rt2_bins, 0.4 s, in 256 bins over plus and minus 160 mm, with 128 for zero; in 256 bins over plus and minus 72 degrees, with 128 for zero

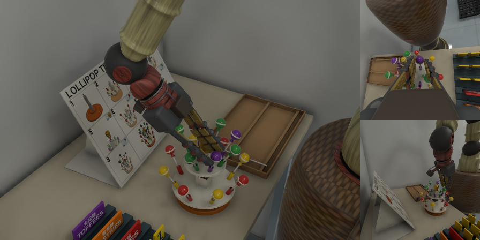R 345 156 203, -46 -39 -80, -23 92 -32, 26. Base. Camera -51 712 788, 53 -61 -59, -76 -65 0

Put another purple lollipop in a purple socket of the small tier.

0 129 127 124 128 128 128 217 128 128 128
